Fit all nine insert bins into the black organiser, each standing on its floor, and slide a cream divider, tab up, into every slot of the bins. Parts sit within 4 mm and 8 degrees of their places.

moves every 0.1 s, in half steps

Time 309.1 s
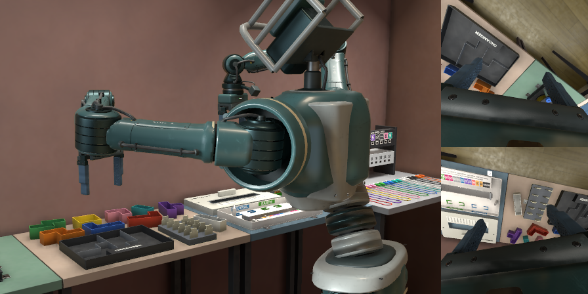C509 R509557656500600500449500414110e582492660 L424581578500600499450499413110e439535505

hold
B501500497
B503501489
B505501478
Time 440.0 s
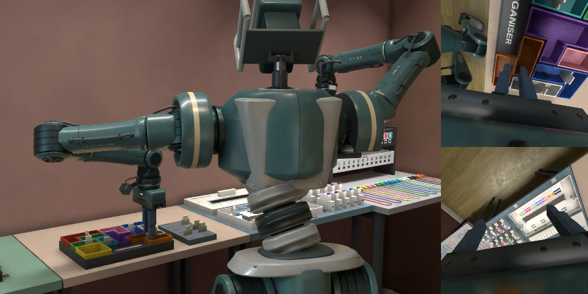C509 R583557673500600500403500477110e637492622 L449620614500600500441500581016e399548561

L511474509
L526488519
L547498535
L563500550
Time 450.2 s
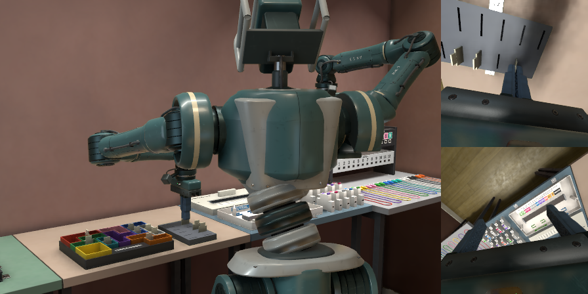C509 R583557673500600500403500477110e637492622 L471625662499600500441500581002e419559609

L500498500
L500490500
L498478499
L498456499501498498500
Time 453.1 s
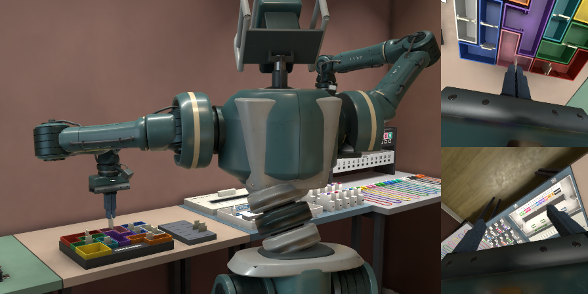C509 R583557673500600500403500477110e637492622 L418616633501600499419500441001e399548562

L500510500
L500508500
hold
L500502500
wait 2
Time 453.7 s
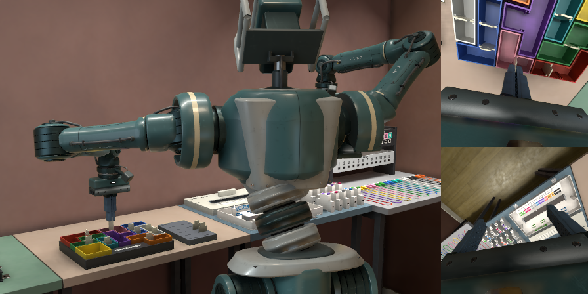C509 R583557673500600500403500477110e637492622 L418618633501600499419500441001e399548562

L500514500
L500528500
L500534500
L500530500
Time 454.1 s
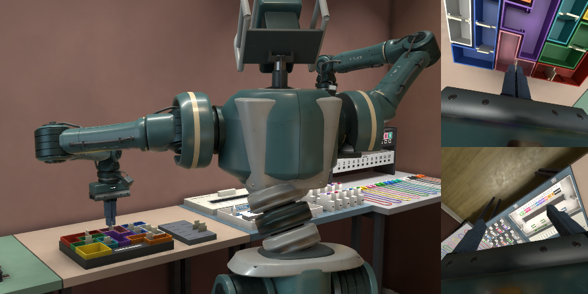C509 R583557673500600500403500477110e637492622 L418622633501600499419500441001e399549563

L500522500e500498504
L500512500
L500504500
L500502500
L500500500
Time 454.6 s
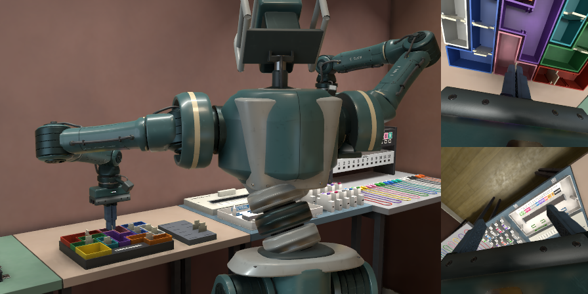C509 R583557673500600500403500477110e637492622 L418624633501600499419500441001e399549563

hold
hold
L500500500502500501515
hold
L500500500500500500500
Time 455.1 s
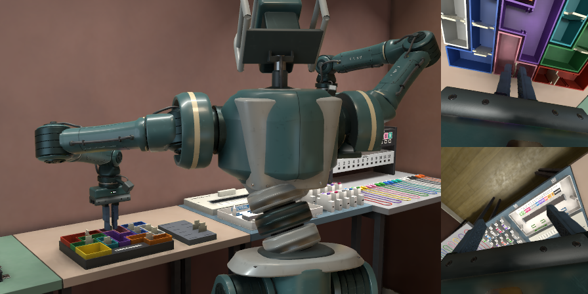C509 R583557673500600500403500477110e637492622 L418624633500600500419500441016e399549563

hold
L499494502
L500482500
L500472500
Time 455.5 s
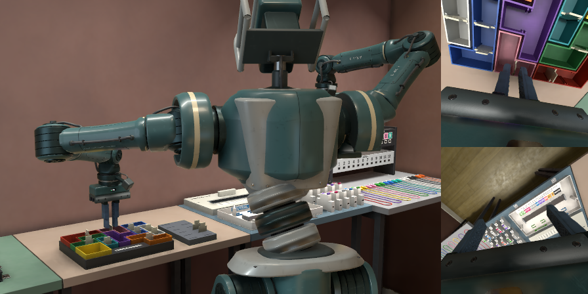C509 R583557673500600500403500477110e637492622 L418622633500600500419500441016e399548563

L503466499500502500500
L518472505500512500500
L540486512500528500500
L566496519500546500500
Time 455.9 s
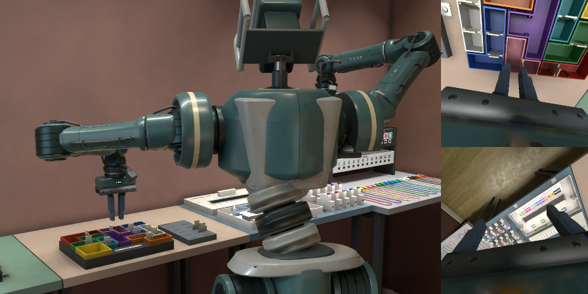C509 R583557673500600500403500477110e637492622 L424617635500600500411500454016e399548564

L589500524500562500500
L603502529500574500500
L607502529500578500500e516516579
L607500529500578500500e521512585
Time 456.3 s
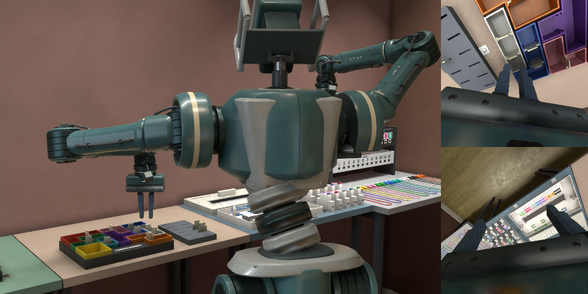C509 R583557673500600500403500477110e637492622 L446617640500600500400500508016e401552578

L606498531500574500500
L607500529500574500500
L607500529500576500500
L598500525500570500500
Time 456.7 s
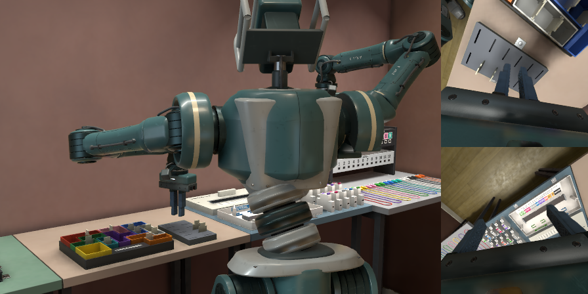C509 R583557673500600500403500477110e637492622 L469617646500600500420500561016e409555597

L587500523500562500500
L563502517500544500500
L532506509501524498500
L511508505
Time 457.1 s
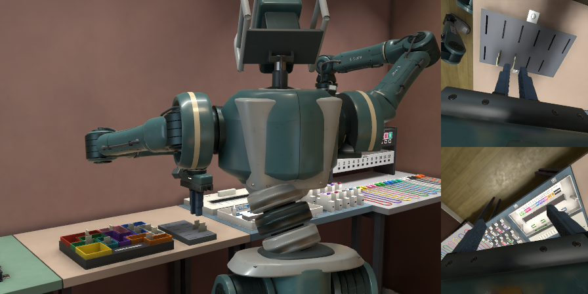C509 R583557673500600500403500477110e637492622 L480618649500600500440500580016e417557608

L503504499498502499500
hold
L500500500
hold
L500508500
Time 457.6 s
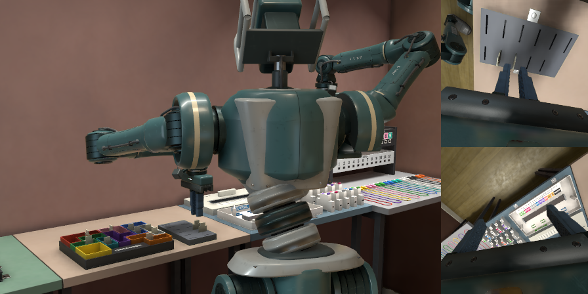C509 R583557673500600500403500477110e637492622 L481618649500600499441501581016e418558608

L500520500
L499528502502498501500e503504502
L499528502
L500520500
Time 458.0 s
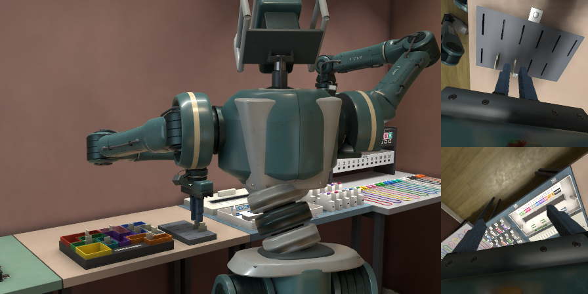C509 R583557673500600500403500477110e637492622 L481623649500600500440500580016e418559608

L500510500
L500502500500500500484
L500500500
hold
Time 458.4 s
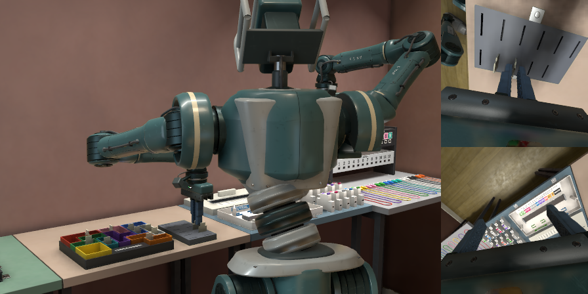C509 R583557673500600500403500477110e637492622 L481625649500600500440500580007e418560608

hold
hold
hold
L500496500
L500486500
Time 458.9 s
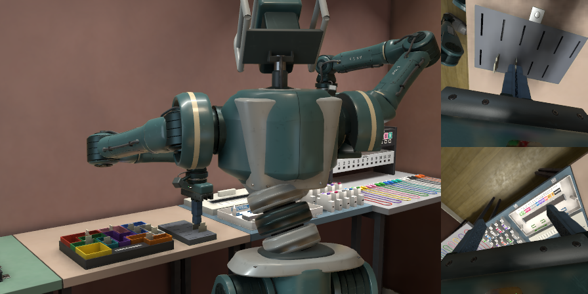C509 R583557673500600500403500477110e637492622 L481624649500600500440500580001e418560608

L500468500500502500500
L500444500
L490438493500510500500
L473448483500524500500
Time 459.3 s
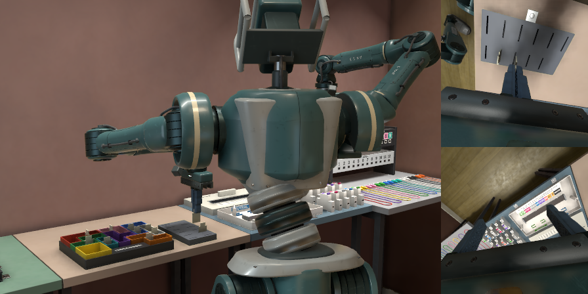C509 R583557673500600500403500477110e637492622 L480614648500600500443500582001e417555608

L450470467498542499500
L428488456500560500500
L415498447500572500500
L413500444500578500500
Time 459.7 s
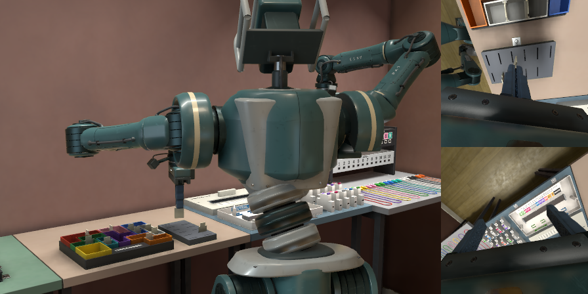C509 R583557673500600500403500477110e637492622 L465610640500600500481500598001e406551593

L411502442499580502500
L410502444499580502500
L410500444500580500500
L411500442500580500500
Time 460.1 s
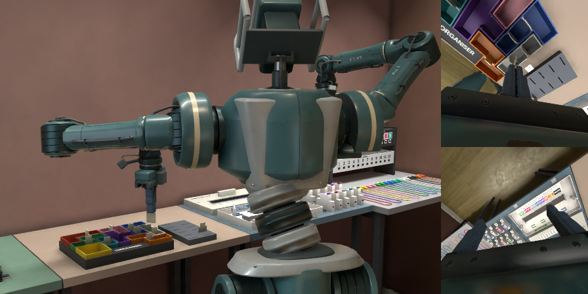C509 R583557673500600500403500477110e637492622 L446610628501600500540500592001e399547569

L418500447499574502500
L428500453499566502500
L447504468500548500500
L470510483500526500500
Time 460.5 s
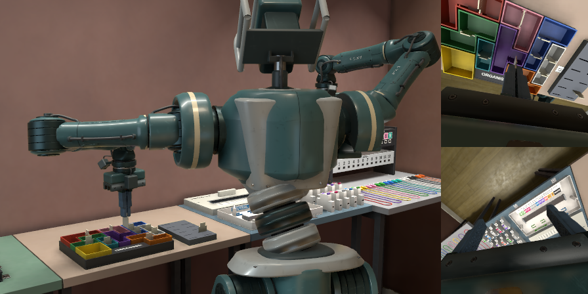C509 R583557673500600500403500477110e637492622 L431610619501600500575499566001e399543550

L490516493499510502500
L497522498
L500518500
hold
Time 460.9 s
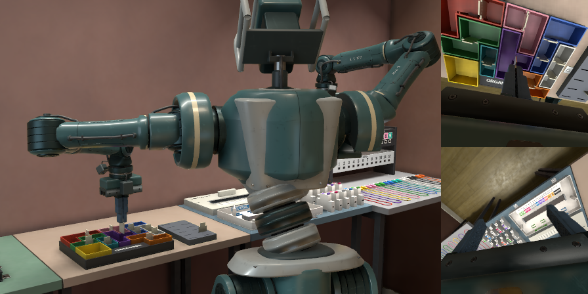C509 R583557673500600500403500477110e637492622 L429614617501600500580500560001e400543550

L500502500
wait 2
L499502502500502500500
L499506502501502498500
L500510500
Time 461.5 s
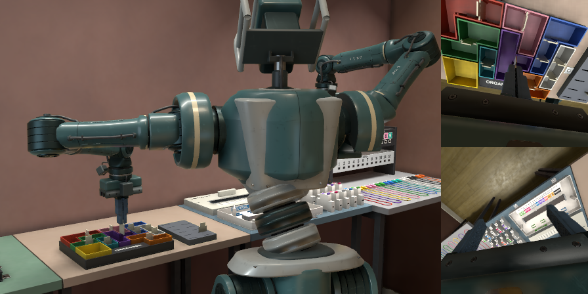C509 R583557673500600500403500477110e637492622 L429615618501600500580499559001e400543550

L500510500
L502510501
L502508501
L500504500
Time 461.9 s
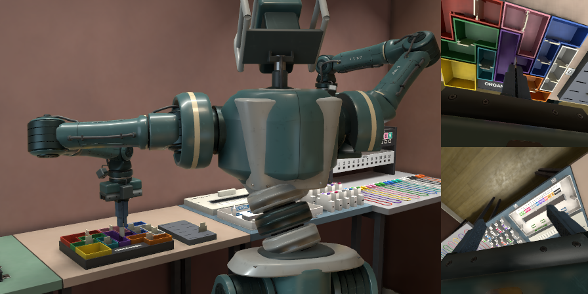C509 R583557673500600500403500477110e637492622 L429617617501600500580499560001e399544551

hold
hold
L500516500
L500530500
